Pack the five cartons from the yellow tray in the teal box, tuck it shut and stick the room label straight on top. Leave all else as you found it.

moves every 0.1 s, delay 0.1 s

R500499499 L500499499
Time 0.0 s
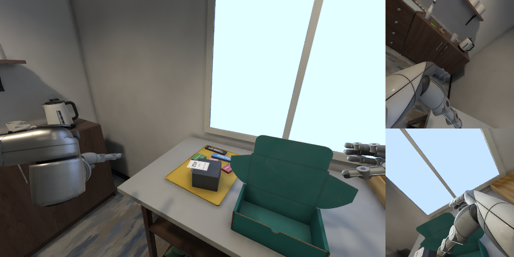C522 R586545326432531567570499571104t509490633i525612635m507613635r489613631e642596233 L422567363528531591594472480104t509510633i525388635m507387635r489387631e355537284 E522521

E490509
E466530
E437554
E420569
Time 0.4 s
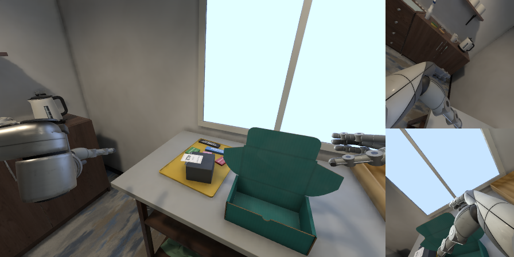C527 R575543336425531559562499579104t509490633i525612635m507613635r489613631e640594250 L408565354518531593596472491104t509510633i525388635m507387635r489387631e350534269 E515527

E425564
E450543
hold
hold
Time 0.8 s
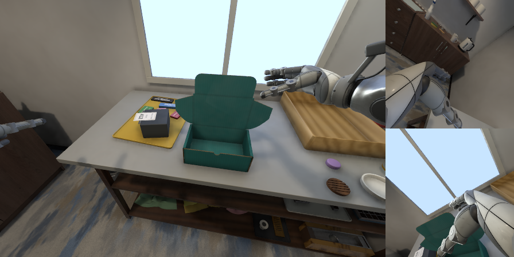C540 R545539354413531538539499592104t509490633i525612635m507613635r489613631e630589287 L379561330494531595595472516104t509510633i525388635m507387635r489387631e344530232 E501540

hold
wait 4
Li498500500m499509500r500503500
Li496500500m498532493r499526500
Li493500500m499556471r499558481
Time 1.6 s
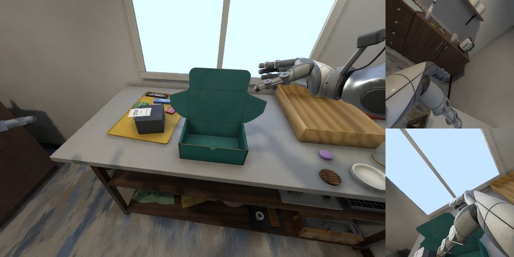C541 R544539355412531537539499592104t509490633i525612635m507613635r489613631e630589289 L378560328493531595595472516103t509510633i524387635m506393635r489389631e344530230 E500540

Li493500500m501551453r500563454
Lm502531455r501539446
Lr502513463
Lm500503490r501502486
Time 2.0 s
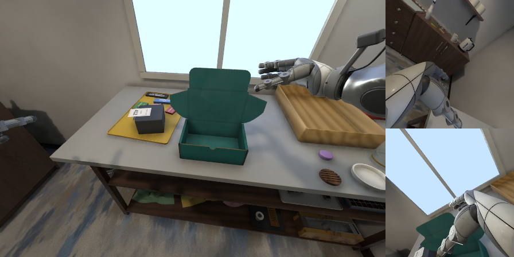C541 R544539355412531537539499592104t509490633i525612635m507613635r489613631e630589289 L378560328493531595595472516074t509510633i516388634m506452586r488456582e344530230 E500540

Lr501501493
Lm500500498
Lr500499497
hold
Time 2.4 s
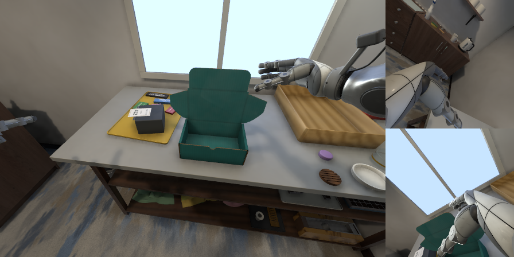C541 R544539355412531537539499592104t509490633i525612635m507613635r489613631e630589289 L378560328493531595595472516073t509510633i516388634m506453580r489457572e344530230 E500540

hold
Ri499500500m500497500
Ri497500500m499479497r499486501
Ri494500500m499449481r499458493
Ri493500499m500441454r500435464
Rm501459451r501449445
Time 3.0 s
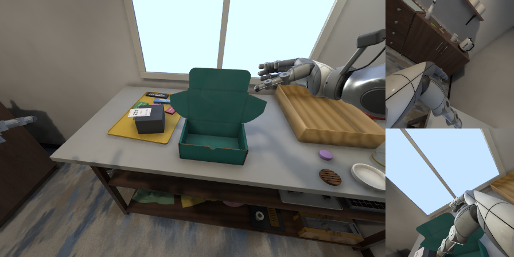C541 R544539355412531537539499592087t509490633i520612635m506574625r488583629e630589289 L378560328493531595595472516073t509510633i516388634m506453580r489456572e344530230 E500540

Rm501485466r502474453
hold
Rm500500496r501499493
Rr500501495
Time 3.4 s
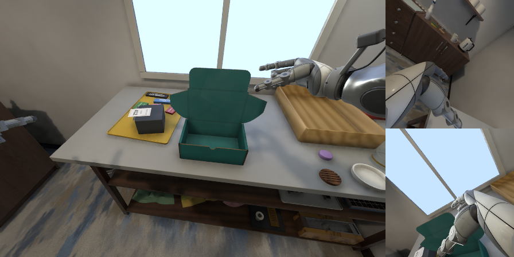C541 R544539355412531537539499592073t509490633i517612634m506547582r489543576e630589289 L378560328493531595595472516073t509510633i516388634m506453580r489456572e344530230 E500540

Rr500501496
hold
hold
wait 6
R501498498t501505501i500491502 L503511494495504493500t501495501i500509502
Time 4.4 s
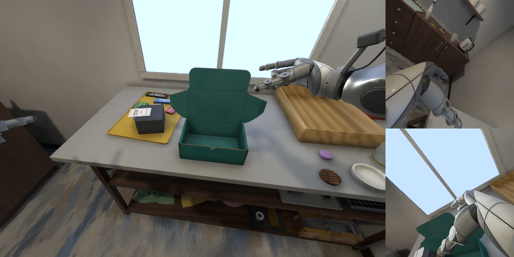C541 R544539355412531537539499592074t509490633i517612634m506547580r489544571e630589289 L378560328493531595595472516073t509510633i516388634m506453580r489456572e344530230 E500540

R502497497500500499500t501509501i499488502 L508523490489509485500t501491501i500512502
R502495495499501498500t502511500i500486501 L515529489487516478500t502489501i500514501
R503495495t502510500i500488500 L525530491488522473500t502490500i500511500
R503495495499501498500t502509500i500490500 L535522495492526472500t502491500i500503500e501536466
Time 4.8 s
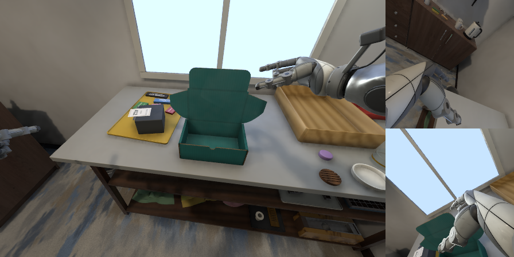C541 R544537354413533537539499592056t510500634i516598636m506547580r489544571e631586289 L384571325517544588587452507056t510500634i516402636m506453580r489456572e343544218 E500540

R504495495499501498500t502510500i500490500 L543511500498529472500t501497500i500502500e503530476
R505493495499501498500t502511500i500490500 L546499505504529473500t501497500i500502500e502528485
R505492494499501497500t502511500i500489500 L546489507509529475500i500502500
R505492493498501497500t502510500i500489500 L545481507513528477500t501487500i501511500m500500498r500500498
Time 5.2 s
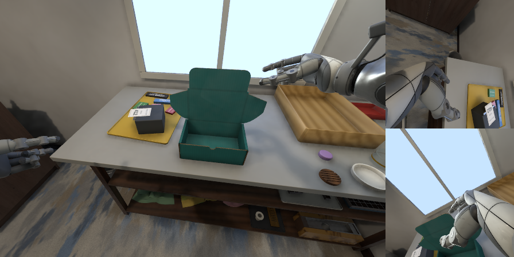C541 R546535352415536538541499591037t512513634i517585636m506547580r489544571e633581289 L404574326565529571559423477048t511494634i516406636m506453580r489456572e344555212 E500540

R505491492498501497500t502509500i500489500 L543474507516526478500t500499500i500501500m500500501r500500499
R506491492498501497500t501508500i499494500 L540470507517524480500t500498500i500502500m500500501
R506491492499501496500t501507500i499494499 L539467507518523481500t499504500i499495500r500500501
R506491492499501496500i500498499 L538465507519522483500
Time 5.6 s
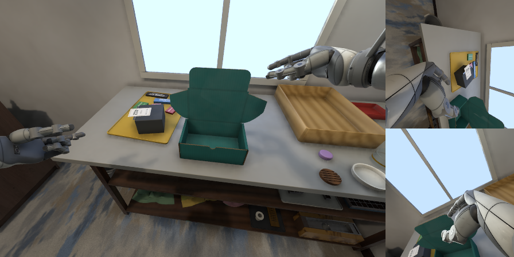C541 R548532349417541538542500591021t514523634i516574636m507547580r489544571e635575289 L423561328590493544520419445042t512489634i516409636m506453580r489456571e344572221 E500540

R506491492498501497500t500505499i501490498m500500499r500500499 L538464506520521484500
R506491492498501497500t500499500i500499500m501500500r499500500 L539463505520520486500
R506490492498501497500t500502501m500500501r500500501 L540463504519519488500
R506490492498501497500t500503500i500499500m500500501r500500501 L542464502518518491500
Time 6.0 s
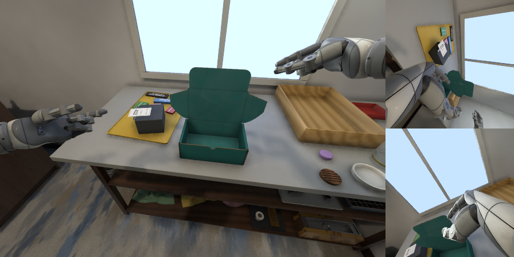C541 R551529346420547539544500590015t515527634i517569635m507547580r489544571e637567288 L439545330593465510484437424045t512491634i516407636m506453580r489456571e351594245 E500540

R506491492498501496500t501514497i502487497m500500497r500500497 L545466501517516493500
R506491492499501496500t501502500i500501501m500500499r500500499 L547469499516515497500
R506491492499501497500i499505501 L549472497515514500500
R505491492498501497500m500500502r500500502 L551478495515512504500
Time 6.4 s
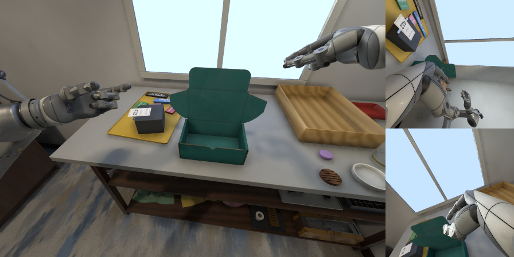C541 R553525344423551539545500589003t516536633i518563634m507547579r489544570e639562288 L455533329589459482463456418045t512491634i516407636m506453580r489456571e359600266 E500540

R505490491498501497500 L552484494514510508500
R505490491498501496500 L553492493514507513500
R505491492498501496500 L552500494515505517500
R505491493499502497500e500489501 L547512498516501523500
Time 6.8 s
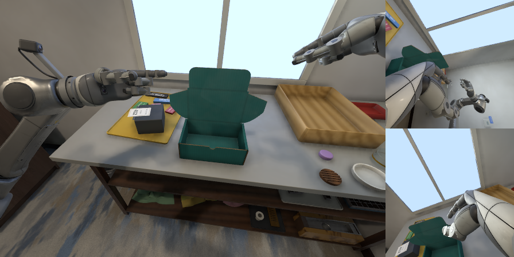C541 R556522340427557539547500588012t515531634i516571635m507547580r489544572e640553286 L480527326589478460454470416045t512491634i516407636m506453580r489456571e369588295 E500540

R505491493499501497500 L540523505517495528500
R504492493499501497500 L522531515517489531500
R503493493499501497500 L503533523517485531500
R502493493499501498500 L485530529515482528500
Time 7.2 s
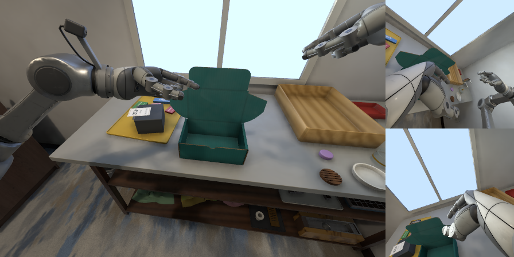C541 R558518338431561539549500587012t515530634i516571635m507547580r489544572e640548285 L494539331592523467473476407045t512491634i516407636m506453581r489456571e368564304 E500540

R502494495499500498500 L474524532514481524500
R502495496499500498500 L466517532512481520500
R501496496499501499500 L463512530511482517500
R501496496499501499500e503493495 L467508524509485513500
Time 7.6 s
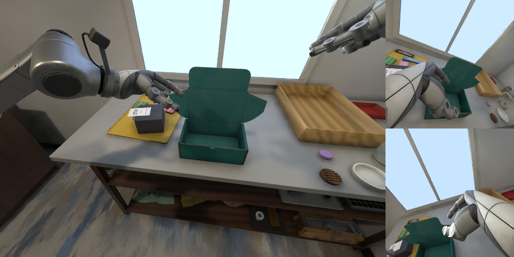C541 R559516336433563539550500587012t515530634i516571635m507547580r489544572e641545284 L482550345584555498504490401045t512491634i516407636m506453581r489456571e362551299 E500540

Re503491492 L475505517507489510500
R501498498 L486503509504493506500
hold
hold
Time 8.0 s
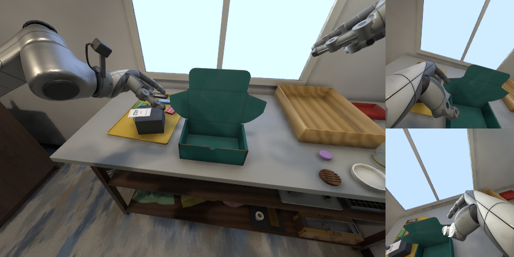C541 R560516335433564539550500587012t515530634i516571635m507547580r489544572e642544282 L474554353576564513518500402045t512491634i516407636m506453581r489456571e361548296 E500540

R499499499
hold
hold
hold
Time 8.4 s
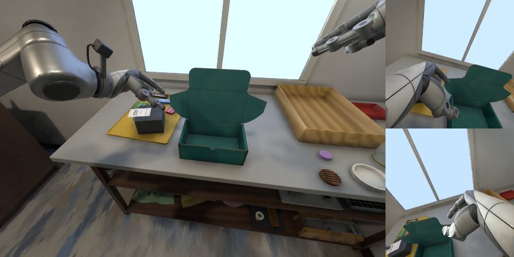C541 R560516335433564538550500587012t515530634i516571635m507547580r489544572e642544282 L474554353576564514518500402045t512491634i516407636m506453581r489456571e361548296 E500540

R499498497 L499498498
hold
hold
hold
hold
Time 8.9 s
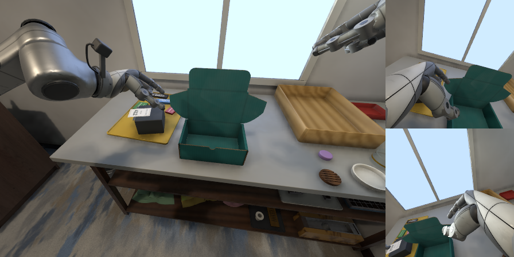C541 R559516335433564539550500587012t515530634i516571635m507547580r489544572e642543282 L473554352576564514518500402045t512491634i516407636m506453581r489456571e360548296 E500540

B500502499
B502509496
R499499499 B504520492
R496499500500500499500 B506531487
B508541483
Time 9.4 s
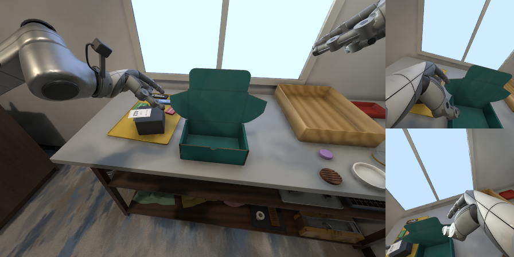C541 R559516335433564538550500587012t515530634i516571635m507547580r489544572e639543282 L473553352575564514518500402045t512491634i516407636m506453581r489456571e357548297 E500540

L497500499 B510549479
B512556476
B513561474
B514565473
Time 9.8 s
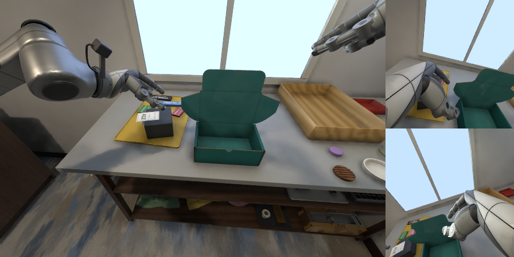C541 R559516335434564538550500587012t515530634i516571635m507547580r489544572e638543282 L473554352576564514518500402045t512491634i516407636m506453581r489456571e357548298 E500540

B514566472
B514565472
B513562474
B512558476
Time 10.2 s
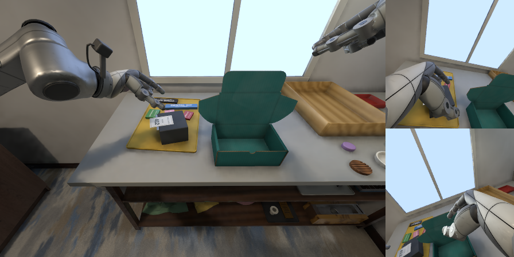C541 R559516335434564538550500587012t515530634i516571635m507547580r489544572e639543281 L474554352576564514518500402045t512491634i516407636m506453581r489456571e358548298 E500540

B510552478
B509544481
B507534485
B505524490
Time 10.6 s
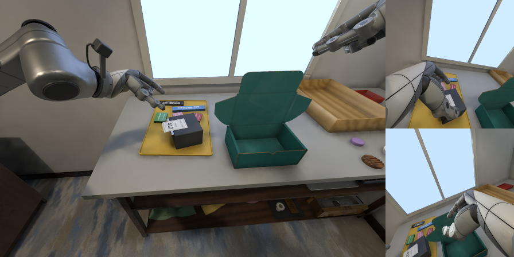C541 R559516335434564539550500587012t515530634i516571635m507547580r489544572e641543282 L474554352576564514518500402045t512491634i516407636m506453581r489456571e360548297 E500540

B502513495
hold
hold
hold
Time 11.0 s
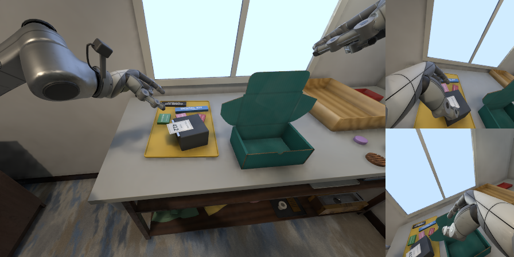C541 R560516335434564539550500587012t515530634i516571635m507547580r489544572e642543282 L474554352576564514518500402045t512491634i516407636m506453581r489456571e361548296 E500540

hold
hold
R499499499
hold
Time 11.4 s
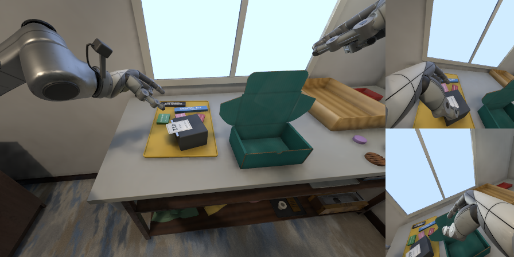C541 R559516335434564538550500587012t515530634i516571635m507547580r489544572e642543282 L473554352576564514518500402045t512491634i516407636m506453581r489456571e361548296 E500540

hold
L503506510500500501500i500501500
L505513523499501503500t501497500i501505500
L508519534499501505500t501493500i500508500
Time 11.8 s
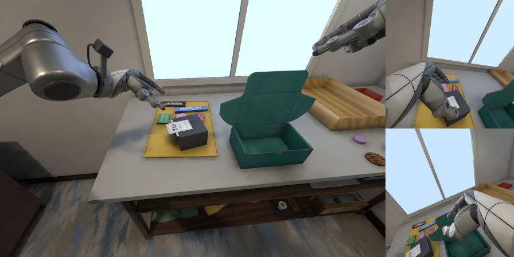C541 R559516335434564539550500587012t515530634i516571635m507547580r489544572e642543282 L474556356575565513518500402044t512491634i516407636m506453581r489456571e363550299 E500540

L510523540499501506500t501492500i500510500
L511525543500501506500t501492500i500504500
L511525543500500506500t500499500i500503500
L510525543499500506500t500500499
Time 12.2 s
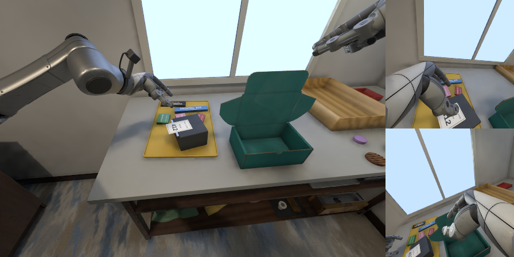C541 R559516335434564539550500587012t515530634i516571635m507547580r489544572e642543282 L478566373569571510515499401031t513482634i516416636m506453580r489456571e372555309 E500540

L510525543499500506500t500499500
L510525543500500506500t500500499i500503499
L511525544500500505500t500495500i501508499m500500498r500500498
L511524544500501505500t500498500i500501500m501500500r500501500
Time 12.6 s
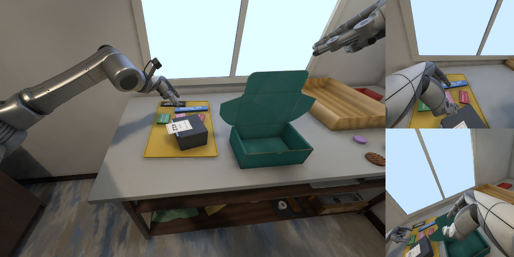C541 R559516335434564539550500587012t515530634i516571635m507547580r489544572e642543282 L482576389564577508515498401030t513482634i516418636m506453580r489456571e381558316 E500540

L510525544500501506500i500498500m500500501
L510524543500500506500t500501500m500500501r500500501
L510524541500500506500
L508520534500500505500
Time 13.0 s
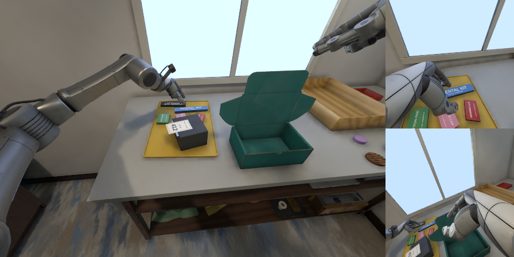C541 R559516335434564539550500587012t515530634i516571635m507547580r489544572e642543282 L487589410556582505512498401028t514480634i516418635m507453581r489457571e399561326 E500540

L505514525
L502506513501499502500
L500501504
hold
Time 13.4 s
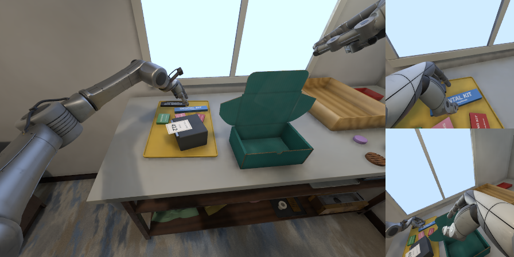C541 R559516335434564538550500587012t515530634i516571635m507547580r489544572e642543282 L489594420552585505512498401029t513481634i516418635m507453580r489457571e405562329 E500540

hold
hold
hold
L499498499
L498498499
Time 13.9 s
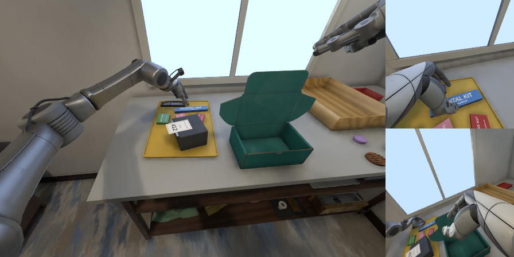C541 R559516335434564538550500587012t515530634i516571635m507547580r489544572e642543282 L489594420552585505513498401029t513481634i516418635m507453580r489457571e405562329 E500540

hold
L499499499
hold
hold
L504506499
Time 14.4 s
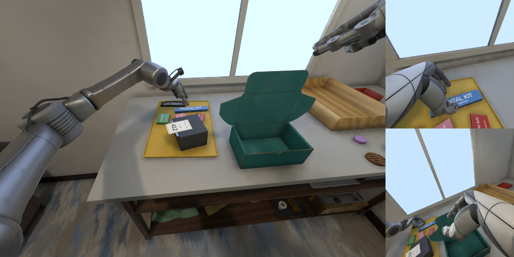C541 R559516335434564538550500587012t515530634i516571635m507547580r489544572e642543282 L489594420552585505513498401029t513481634i516418635m507453580r489457571e405562329 E500540

L510513500
L514517500
L514517500
L511517500
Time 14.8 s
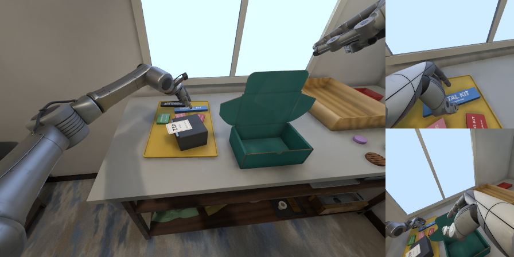C541 R559516335434564538550500587012t515530634i516571635m507547580r489544572e642543282 L494601420552585505513498401029t513481634i516418635m507453580r489457571e410565330 E500540

L508515500
L505512499
L503509499
L501505499
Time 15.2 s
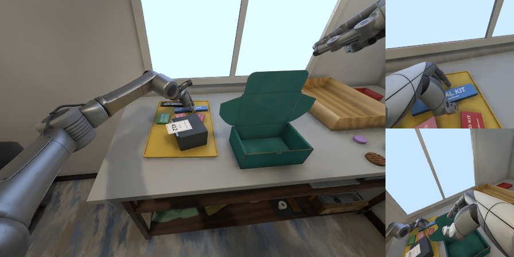C541 R559516335434564538550500587012t515530634i516571635m507547580r489544572e642543282 L497606421552585505513498401029t513481634i516418635m507453580r489457571e412567330 E500540

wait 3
Lt501497500i500503500
L500501499499500499500t501493500i500506500
Lt502490500i500509500
L499500499t502489500i500511500
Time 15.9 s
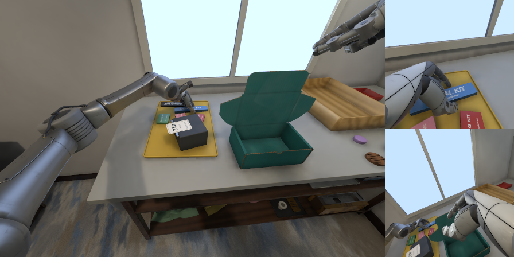C541 R559516335434564538550500587012t515530634i516571635m507547580r489544572e642543282 L498607421553585504513497401026t514479634i517421635m507453580r489457571e413568330 E500540

Lt500498500i500504500m500500499
Lt500495499i501507498m500500497r500500497
Lt500491498i501510497m500500496
L499498499t501491498r500500497
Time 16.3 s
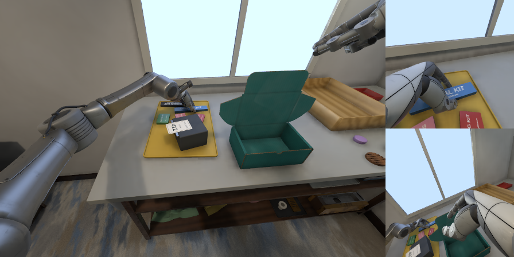C541 R559516335434564538550500587012t515530634i516571635m507547580r489544572e642543282 L498607421553585504513497401017t515472634i517426635m507453578r489456570e413568330 E500540

L499487499t501489497i501510498m500500497r500500497
L498474498t501491498i501508499m500500497r500500497
L494464493t500495499i500505499m500500497r500500497
L489459488t500497499i500504499m500500497r500499497e488485499
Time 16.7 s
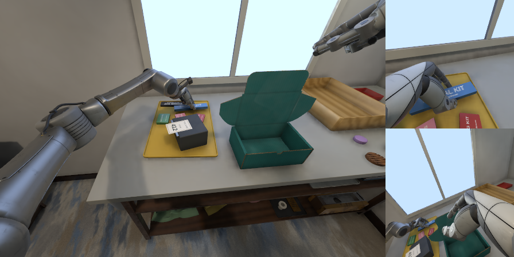C541 R559516335434564538550500587012t515530634i516571635m507547580r489544572e641543282 L497600420553585504513497401016t515471634i517426635m507453574r489456566e411563330 E500540

L482457481t500496499i500505499m500499497
L478459474500501500500t500494499i501506499
L481465465t500493499i501507499m500499498r500499498
L488473457t500492498i501509498m500500498
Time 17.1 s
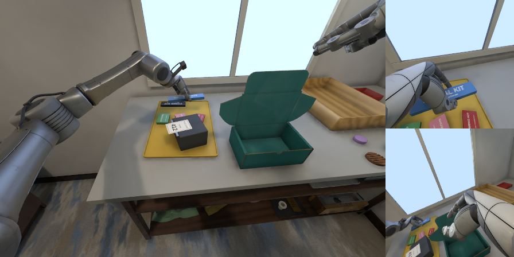C541 R559516335434564538550500587012t515530634i516571635m507547580r489544572e642543282 L490583411553585505513498401017t515472634i517426635m507452571r489455563e399556327 E500540

L497483451t500491498i501510498m500500498r500499498
L504492448t500489498i501511498r500499498
L508498447t500489498m500499499
L510500446t500489498
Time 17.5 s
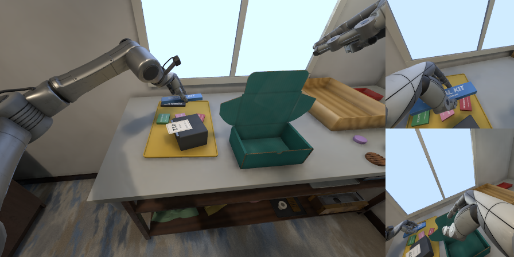C541 R559516335434564538550500587012t515530634i516571635m507547580r489544572e642543282 L490577391553585505513498401016t515472634i517427635m507452569r489454561e389552322 E500540

L510500446500501500500t500490497i501510497
L510499446t500490497m500500499
L513499446t500490497e502501501
L516500448499501501500t500489498e507500506
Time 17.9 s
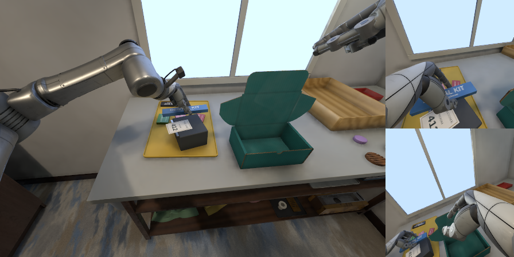C541 R559516335434564538550500587012t515530634i516571635m507547580r489544572e642543282 L494577369553584506513499401017t515472634i516427635m507451568r489454560e387551321 E500540

L523500451t500489498
L531499456t500489498
L539499465500501500500t500489498
L545500473t500491498i502508498
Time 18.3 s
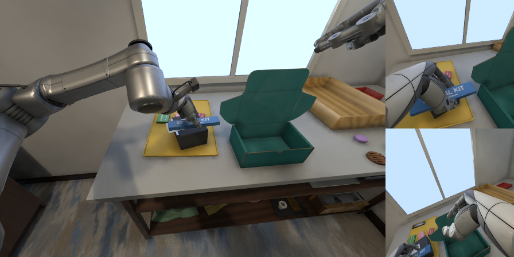C541 R559515335434564538550500587012t515530634i516571635m507547580r489544572e641542282 L505576350553585506512499401016t515472634i516427635m507451567r489454560e399548327 E500540

L550499484500501500500t499495499i501505499m500500501
L552499493t500494499i501506499r500500501
L552499501500501500500t500493498i501508498e553501512
L551499505501501500500t500491498i501509498e551502509
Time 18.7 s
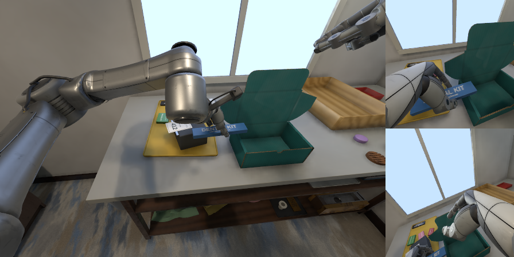C541 R559515335434564538550500587012t515530634i516571635m507547580r489544572e641542282 L527577344552585505511499401017t515472634i517426635m507451568r489454561e422547334 E500540

L551499507t500490498i501510498r500500499
L551500507t500489498i501510498m500500499
L551500508t500489498
L549503508t500489498i501511498
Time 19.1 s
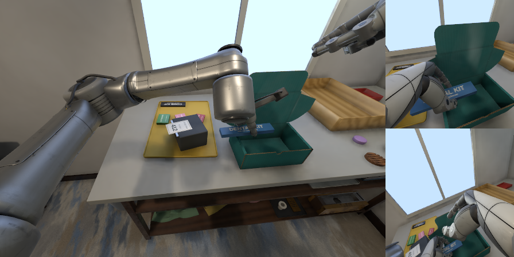C541 R559517335434564538550500587012t515530634i516571635m507547580r489544572e641543282 L546578347552585505510499401017t515472634i517426635m507451568r489454560e438547336 E500540

L539516507501501499500t500490497e535512496
L527528506t500490497e524522496
L513536505t500490497
L503540503t500489497
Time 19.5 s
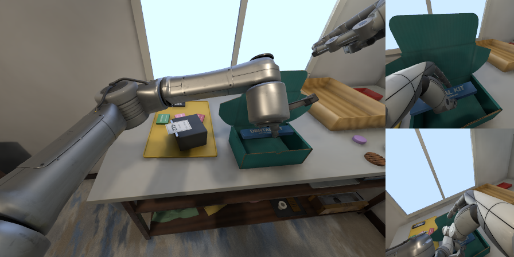C541 R559517335434564539550500587012t515530634i516571635m507547580r489544572e641543282 L565587350552585504509500400016t515472634i516427636m507451567r489454560e455553334 E500540

L499540502t500489497
L498537501t499491498i501509498
L498529501t499493499i501508498
L499520500t499496500i501504499m500500501r500500501
